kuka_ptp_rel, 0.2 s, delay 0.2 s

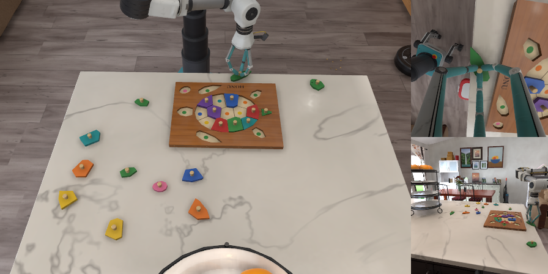R joints 77 84 -96 134 75 -78 142, 386 -382 24, 0 -1 -100, -2 -100 1, 8, tips 0 -10 198, 9 6 198, -9 6 199. Torso joints 446. Base. Camera 697 -1412 1013, -25 55 -80, 91 41 0

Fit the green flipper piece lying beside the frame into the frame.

PTP_REL {A1 1.82, A2 3.67, A3 2.45, A4 0.93, A5 3.76, A6 -2.92, A7 -2.35}
GRIP(19.4)
SET_thumb({thumb_x 0.0, thumb_y -2.3, thumb_z 1.6})
SET_index({index_x 1.8, index_y 0.2, index_z 1.9})
SET_middle({middle_x -2.7, middle_y 1.3, middle_z 0.9})
